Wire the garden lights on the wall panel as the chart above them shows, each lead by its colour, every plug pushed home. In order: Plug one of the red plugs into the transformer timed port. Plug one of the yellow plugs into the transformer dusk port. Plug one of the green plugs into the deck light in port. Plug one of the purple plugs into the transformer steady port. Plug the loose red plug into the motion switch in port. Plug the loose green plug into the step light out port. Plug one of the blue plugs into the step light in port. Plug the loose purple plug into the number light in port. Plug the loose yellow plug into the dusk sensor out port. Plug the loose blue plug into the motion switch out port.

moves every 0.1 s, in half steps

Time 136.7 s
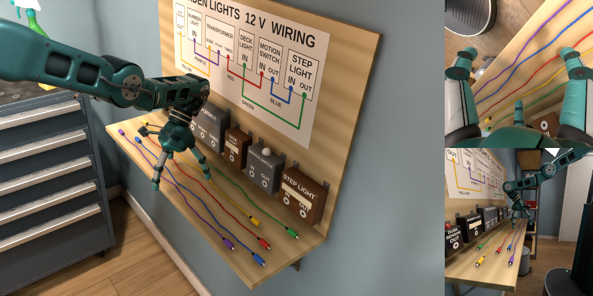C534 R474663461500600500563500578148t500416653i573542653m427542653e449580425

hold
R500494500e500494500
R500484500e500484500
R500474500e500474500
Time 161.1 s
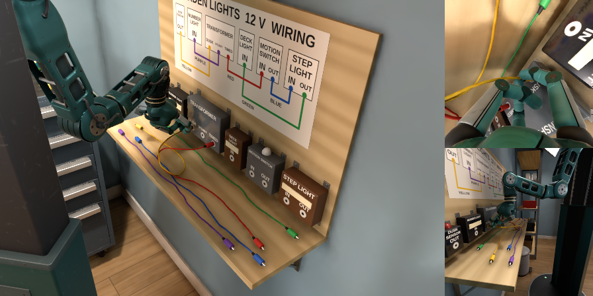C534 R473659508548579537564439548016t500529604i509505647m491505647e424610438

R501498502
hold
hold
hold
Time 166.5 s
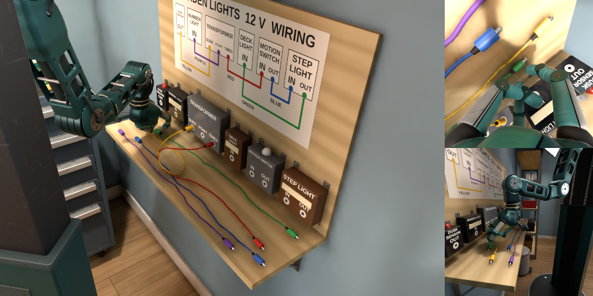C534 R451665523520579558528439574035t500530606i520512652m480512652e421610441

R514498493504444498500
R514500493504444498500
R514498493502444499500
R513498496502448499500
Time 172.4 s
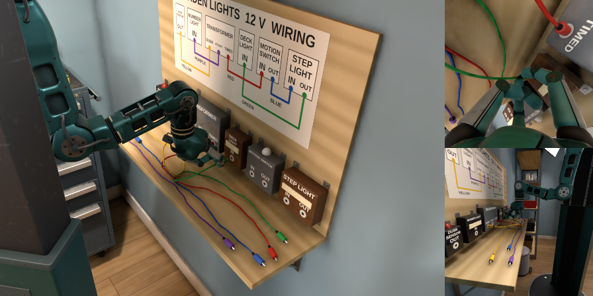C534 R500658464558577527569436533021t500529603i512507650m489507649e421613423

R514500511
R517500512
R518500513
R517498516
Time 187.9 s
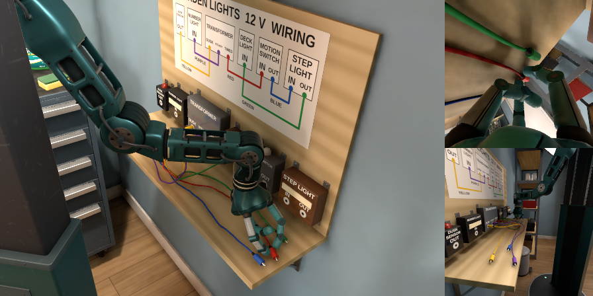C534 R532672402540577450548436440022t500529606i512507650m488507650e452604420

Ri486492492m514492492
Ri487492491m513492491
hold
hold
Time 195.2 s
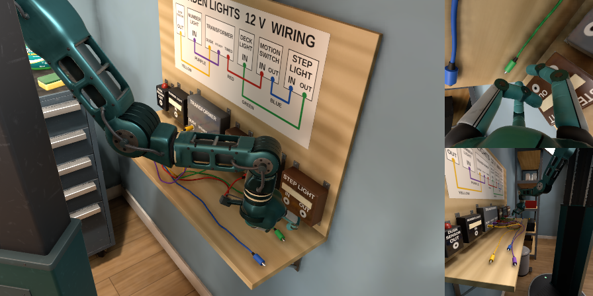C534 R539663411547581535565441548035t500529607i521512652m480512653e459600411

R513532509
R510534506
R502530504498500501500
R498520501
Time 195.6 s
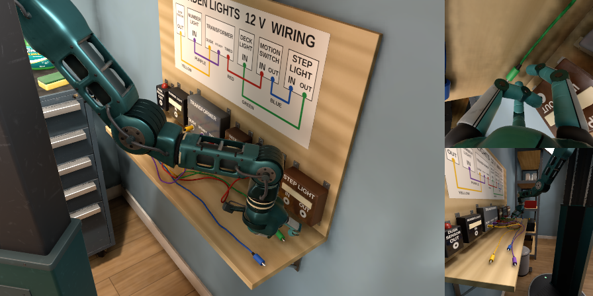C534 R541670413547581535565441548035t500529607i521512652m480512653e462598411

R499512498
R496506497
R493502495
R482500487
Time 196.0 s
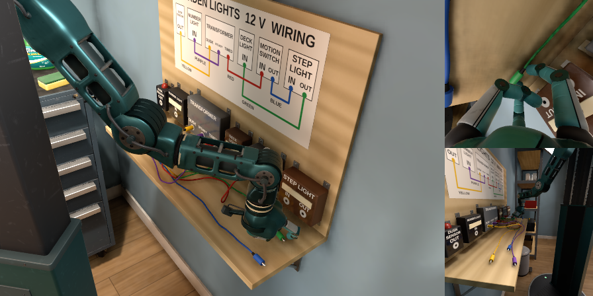C534 R540672412547581535565442549035t500529607i521512652m480512653e462598411

R472496480
R478482487500504500500
R487468497502512499500
R492472506501528497500
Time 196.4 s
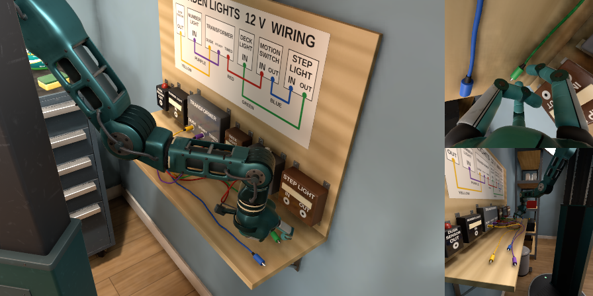C534 R536668409548581533567441545035t500529607i521512652m480512653e456602411

R492486511498544496500
R491494513501554497500
R491496513501556497500
R492498515500556496500
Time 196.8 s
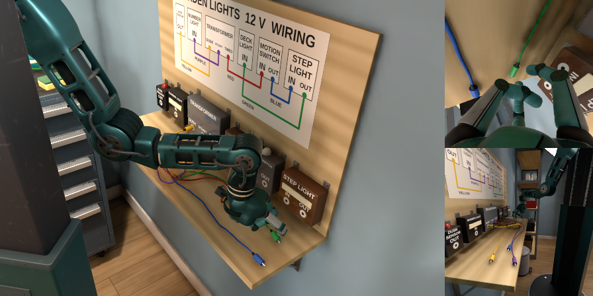C534 R534666411559580512578440518035t500529607i521512652m480512653e449606415

R494498514500556496500
R494498514501556497500
R496498513501556497500
R496500513500554496500
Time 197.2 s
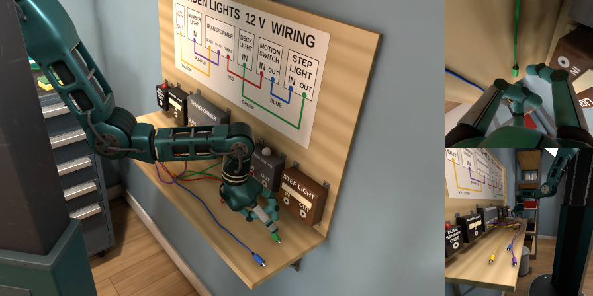C534 R533665414561578486577438485035t500529607i521512652m480512653e446607419

R496500513500552496500
R496498511501546497500
R499498507501536497500
hold
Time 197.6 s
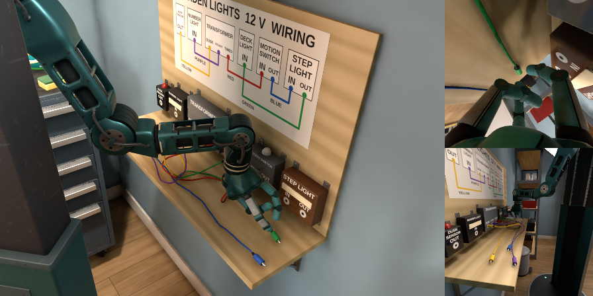C534 R532665416555577466566436460035t500529607i521512652m480512653e447607422

R500500500500506500500
hold
hold
R507514496500502500500
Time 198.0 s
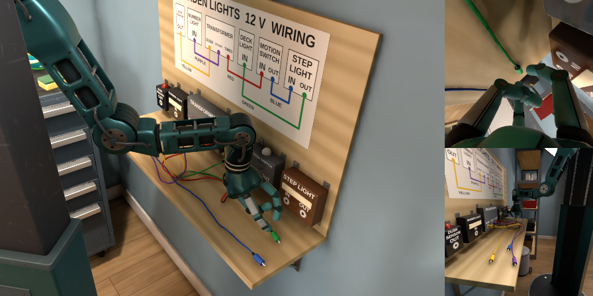C534 R532665415554577465564436458035t500529607i521512652m480512653e447606422

R512528492
R508532494500502500500
R504528498
R502516499
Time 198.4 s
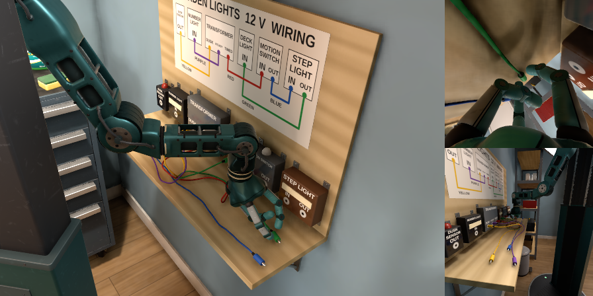C534 R534671414553577464564436457035t500529607i521512652m480512653e450605422

R500504500
hold
hold
hold
Ri493496501m507496501
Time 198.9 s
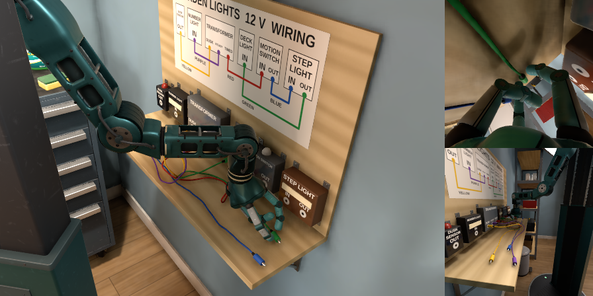C534 R534672414553577464564436457035t500529607i521512652m480512653e450605422

Ri486492494m514492493
Ri486492493m514492493
Ri486492492m514492492
Ri486492491m514492491
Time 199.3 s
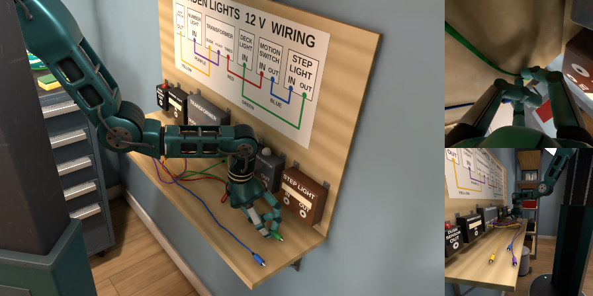C534 R534672414553577464564436457021t500529607i512507649m488507650e450605422

hold
hold
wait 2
Rt500500497
hold
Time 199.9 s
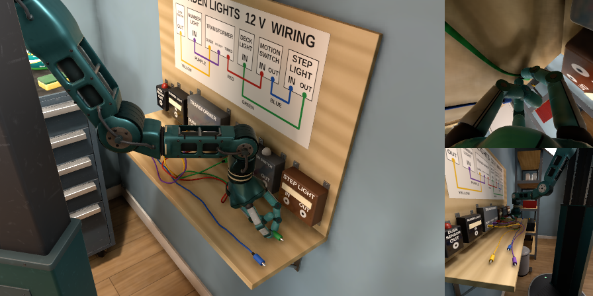C534 R534672414553577464564436457021t500529606i512507649m488507650e450605422

hold
R499494498500486500500
R498488496500470500500
R496480491500456500500
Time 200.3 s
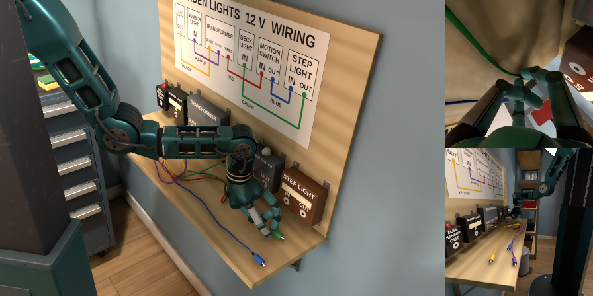C534 R534670414557577470568436465021t500529604i512507649m488507650e448606421

R493474490500444500500
R495470489500438500500
R498470487500434500500
R503472487500432500500
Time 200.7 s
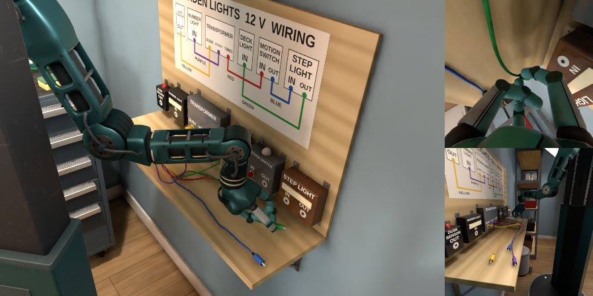C534 R533664413564577498577436498021t500529604i512507649m488507650e444608417

R506474486499432503500
R514476484498432501500
R521480483500432500500
R529486481500436500500
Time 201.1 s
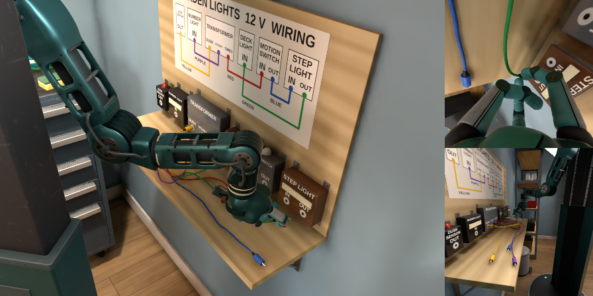C534 R536659410556577530568436536021t500529604i512507649m488507650e450605412

R533490481498442501500
R530494485498454501500
R523496488500470500500
R513498494500486500500
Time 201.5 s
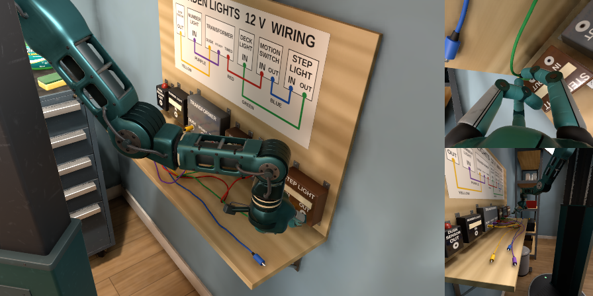C534 R542658407543577547552436557021t500529604i512507649m488507650e462597407

hold
R498500501
hold
R501500502498500501500
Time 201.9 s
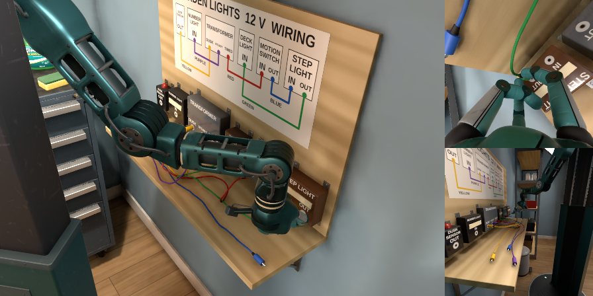C534 R542658407542577548551437558021t500529604i512507649m488507650e463596406

R506500504497496504500
R513498507497494504500
R517498512
R515500513
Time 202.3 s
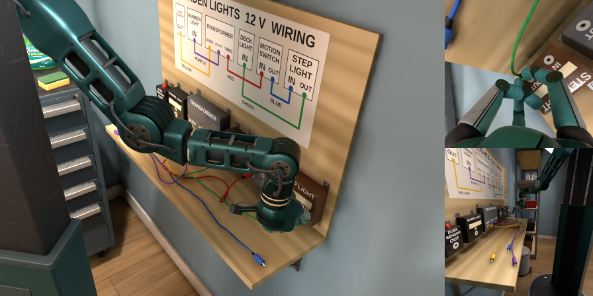C534 R544658409539579548551438560021t500529604i512507649m488507650e467594407

R517498512
R520498513
R525498514t500500502
R527498518
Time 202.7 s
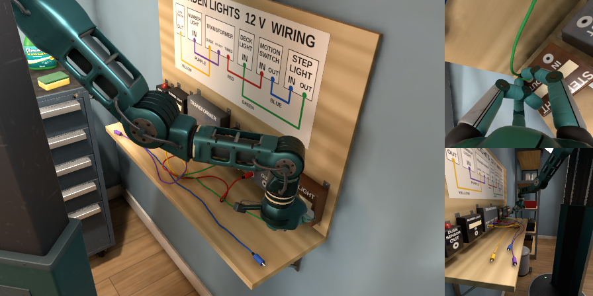C534 R546658410538579547551439561021t500529604i512507649m489507649e470591407

R526498516t500499499
hold
R515498508
R509498504
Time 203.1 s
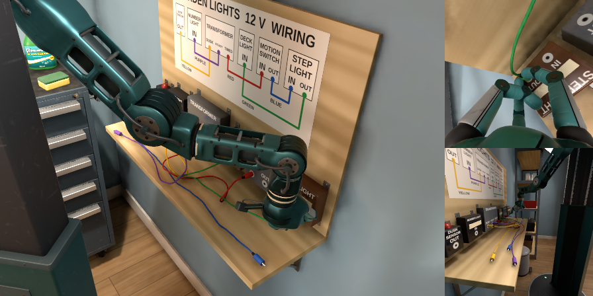C534 R547658410538579547551439561020t500528603i512507649m489506649e471590407

R505498502
R503498501
R502498499
hold
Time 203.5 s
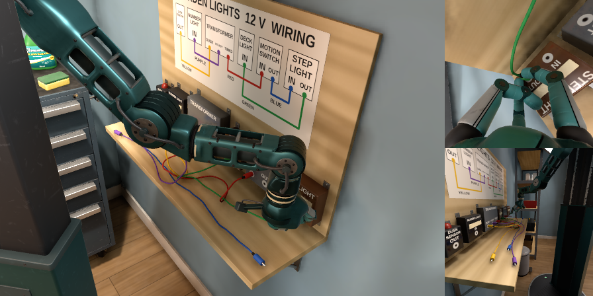C534 R547658410539579548551439561020t500528603i512507649m489507649e469592407

R503498501
hold
Ri502501499m497502499
Rt500500499i507504499m493504499
hold
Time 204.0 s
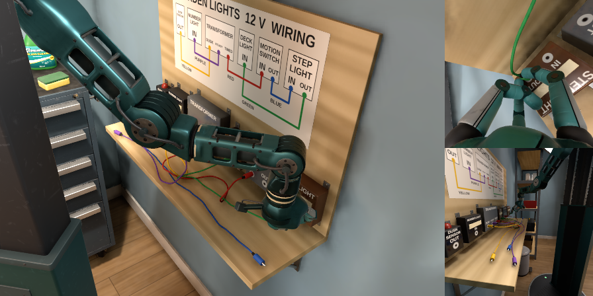C534 R547658410539579548550438561023t500528603i513508648m487507648e470591407

Ri507504499m493504499
Rt500500501i508505501m494504501
Rt500501502i504502503m496502503
Ri500500503m499500503
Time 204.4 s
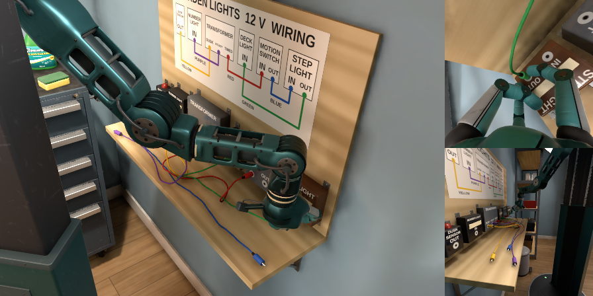C534 R547658410539579548550438560036t500528603i522513649m479512649e470591407

Rt500501502m501499503
Rt500501502i498499502m501499502
hold
Rt500500501
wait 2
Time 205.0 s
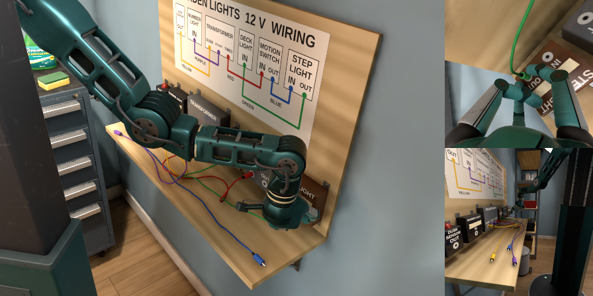C534 R547658410539579548551438560035t500530606i521512652m480512652e470591407

R485482492500508500500
R470466486500520500500
R460472482500540500500
R454486483499558498500
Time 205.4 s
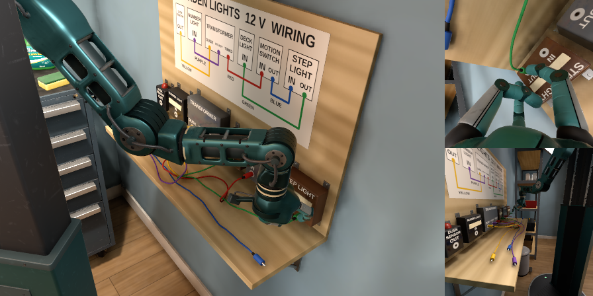C534 R542653407546579540560439552035t500530606i521512652m480512652e462598408

R450494485501568497500
R451498487501572497500
R454502487501572497500
R456504488501572497500
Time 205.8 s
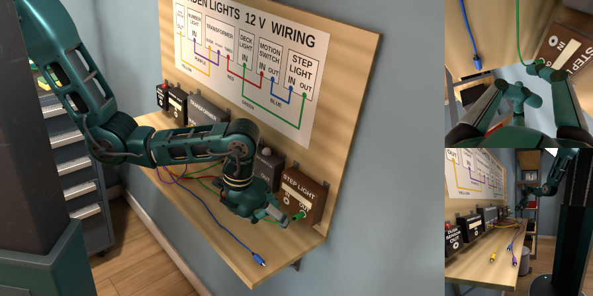C534 R532652403562578511576437515035t500530606i521512652m480512652e446607413

R457508486500572500500
R460514487500572500500
R462526486501570497500
R467538487501562497500
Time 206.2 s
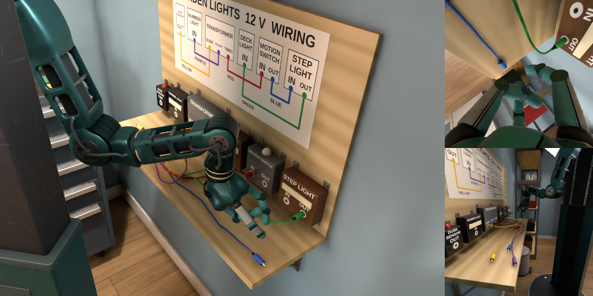C534 R523655399560577478572436474035t500530606i521512652m480512652e437610416

R478548491500542500500
R489550496500522500500
R496534497
R497512499500502500500
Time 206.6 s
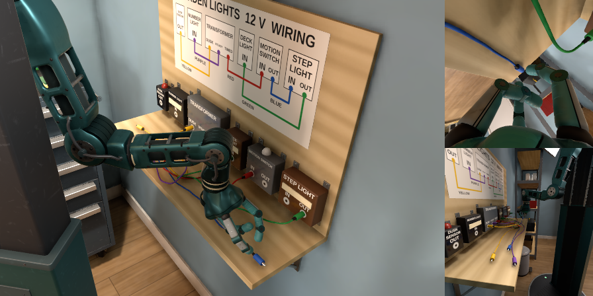C534 R520665398554577465565436459035t500529606i521512652m480512652e434611417

hold
R500498500
hold
hold
R509514496
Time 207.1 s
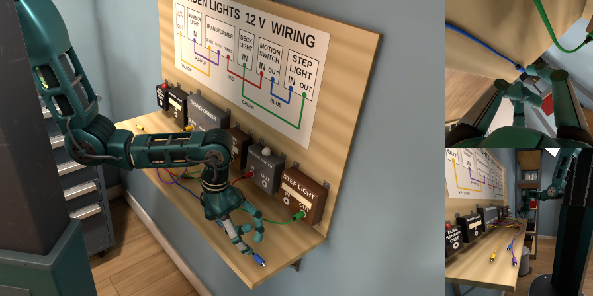C534 R520665398554577465565436459035t500530606i521512652m480512652e434611417

R516528492502498499500
R513532494
R504528498
R500516500
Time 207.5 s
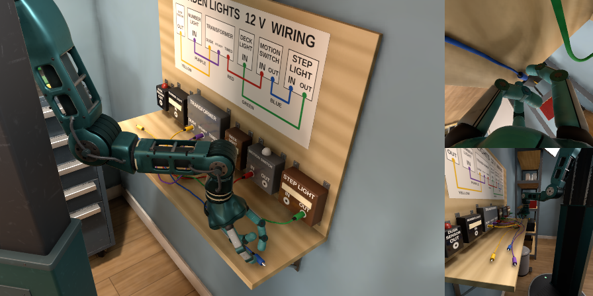C534 R522671396554577466565436459035t500530606i521512652m480512652e437610417

hold
R498500501
hold
Ri493496500m507496501
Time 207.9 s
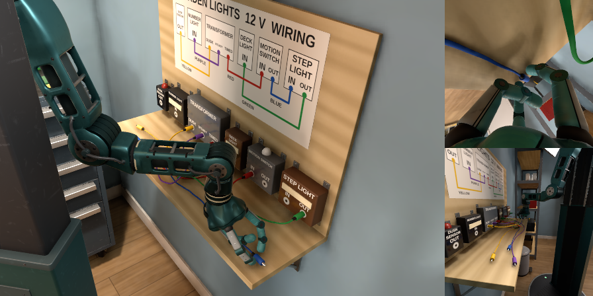C534 R522672397554577466565436459035t500530606i521512652m480512652e437610417

Ri486492493m514492493
Ri486492493m514492493
Ri486492492m514492492
Ri487492491m514492491
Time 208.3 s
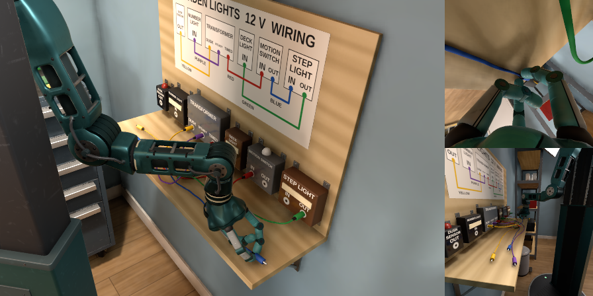C534 R522672397554577466565436459022t500530606i512507649m488507650e437610417

hold
hold
Rt500500498
Rt500499497
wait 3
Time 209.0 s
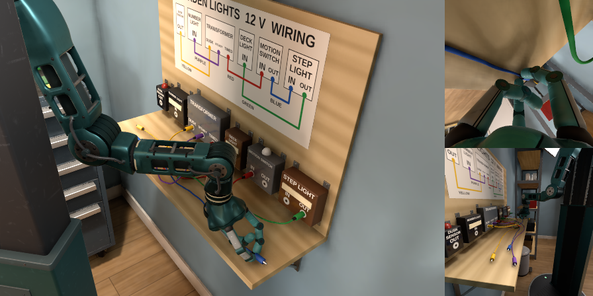C534 R522672397554577466565436459021t500529603i512507649m488507650e437610417

R504476504
R511452508500496500500
R514432515499480498500
R515426521500462500500
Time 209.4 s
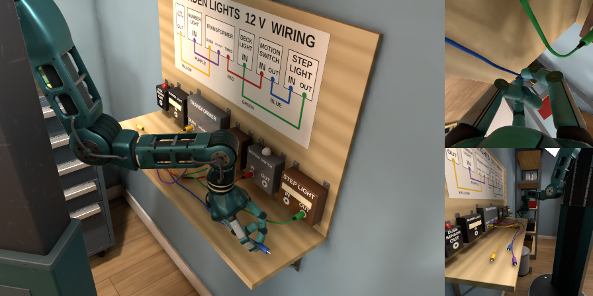C534 R524663399557577470567436464021t500528603i512507649m488507650e437610417

R512440525500448500500
R510460524500440500500
R506478521498436501500
R508488521498436501500
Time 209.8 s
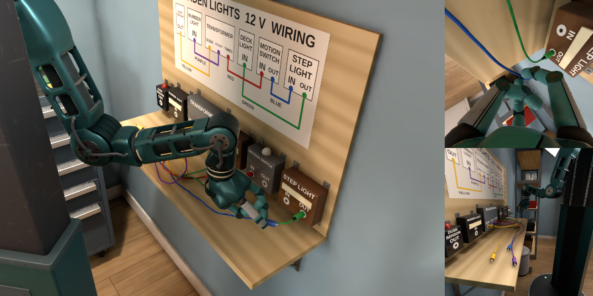C534 R526653405564577496577436496021t500528603i512507649m488507650e438609416

R508494521501436502500
R508498521501434502500
R509504522500434500500
R512506525498436501500
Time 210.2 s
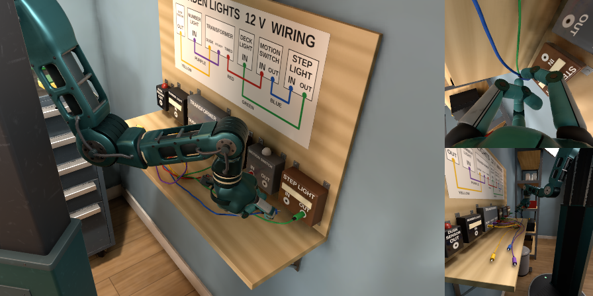C534 R528653410558577527570436532021t500529603i512507649m488507650e443608413

R518510527498440501500
R522514527500446500500
R524520526500464500500
R525522523500480500500
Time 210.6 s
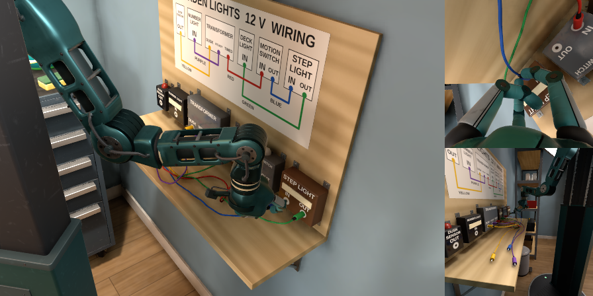C534 R532656416543577546553437556021t500528603i512507649m488507650e452604412

R514516515
R504506504500498500500
hold
R499498498
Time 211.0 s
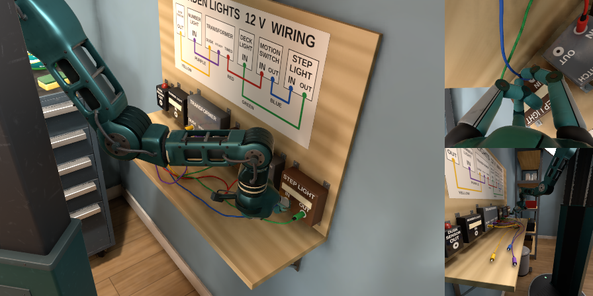C534 R534658418541577548551437558021t500529603i512507649m488507650e454603412

hold
hold
R506498504498498501500
R513496509496496502500
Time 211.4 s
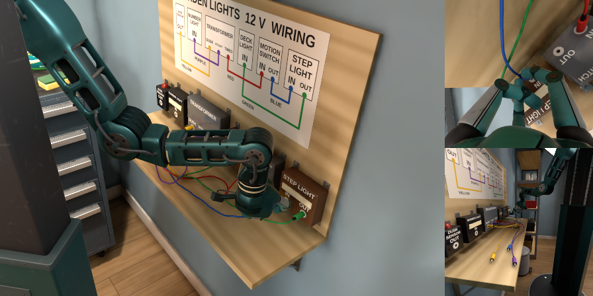C534 R534658419541578548551437559021t500528603i512507649m488507650e455603412

R517498512497498504500
R515500513
R517500512
R520498513
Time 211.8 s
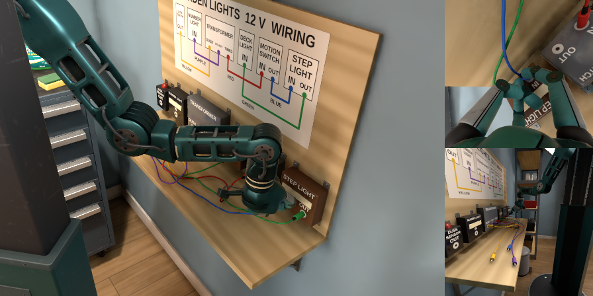C534 R537658420539579547551439560021t500528603i512507649m489507649e459600413

R523498515
R526498516
R524500517t500500501
hold
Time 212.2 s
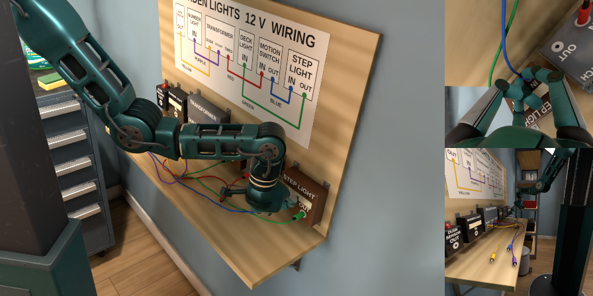C534 R539658421538580547552439560021t500529603i513507649m489506649e461599413

R513498507t500501502m512493493
R506496504t500501502m513493492
R503498501
R500498500
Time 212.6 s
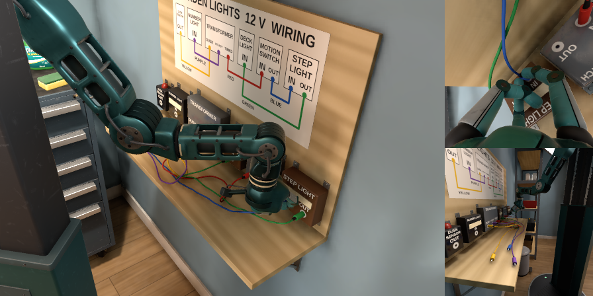C534 R539658421539579547551439560021t500529606i513507649m489506649e460599413

R500498500
hold
hold
Rt500499499i507504499m493504499
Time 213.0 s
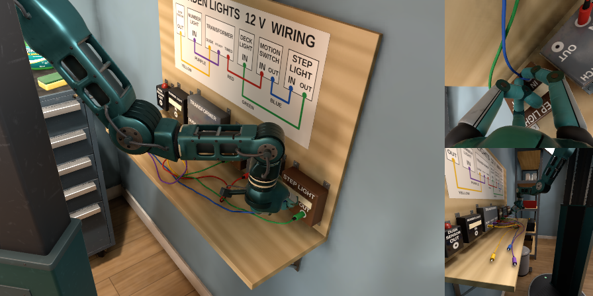C534 R539658421539579547551439560022t500530606i512507649m489506649e460600413

hold
Ri507504499
Rt500500501i508505500m492505500
Ri505503503m494503503
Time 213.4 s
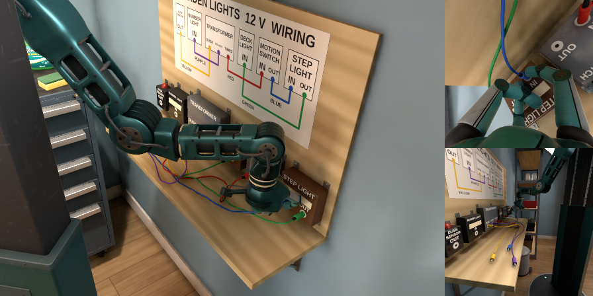C534 R539657421539579547551438560032t500529605i519511647m482510648e460600413

Ri501500503m497502503
Ri497498503m501500503
Ri498499502m501499502
Ri499500502
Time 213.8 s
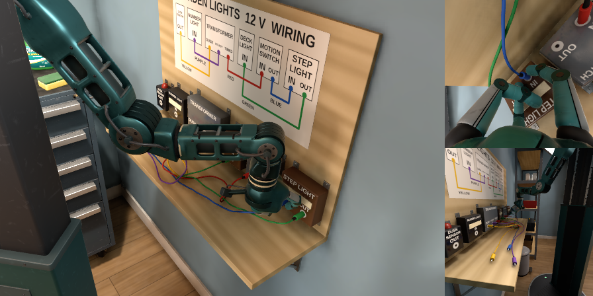C534 R539658421539579547551439560035t500529606i520512651m479512652e460600413

hold
hold
hold
R484480499500498500500
R466464504500494500500
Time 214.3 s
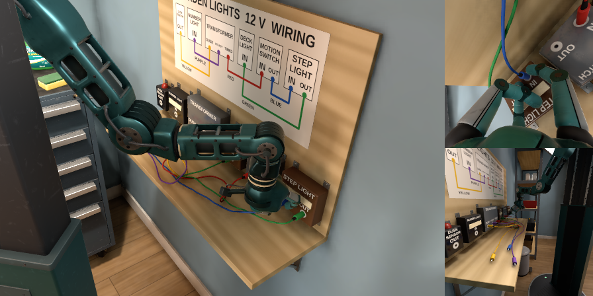C534 R537656421539579548551439560035t500529606i521512652m479512652e458600413

R441472529499484498500
R418488559500474500500
R406498576502470499500
R404500581502468499500
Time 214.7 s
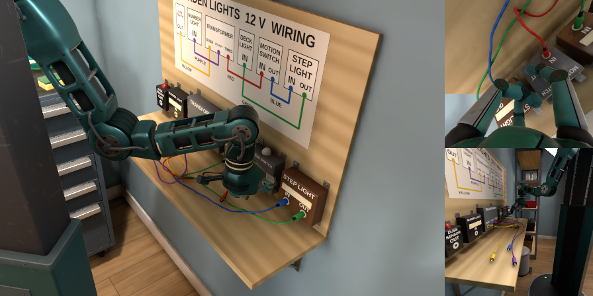C534 R521652432531579553540438568035t500529606i521512652m479512652e445607417

R407502582502468499500
R407502582502468499500
R408500580502468499500
R407500578502468499500
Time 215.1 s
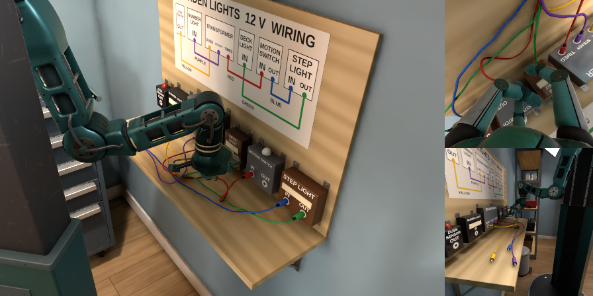C534 R500652450519578559522438575035t500529606i521512652m479512652e430612421

R406500580504468500500
R407500582504468500500
R409502581503468501500
R409502581503470501500
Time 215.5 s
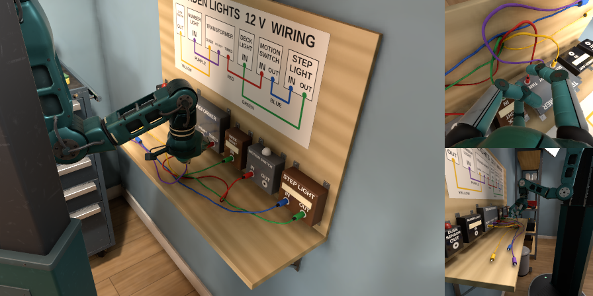C534 R479652468504578563503437578035t500529606i521512652m479512652e418613421

R409500581503470501500
R409500581503468501500
R407500582503468501500
R408500584503468501500
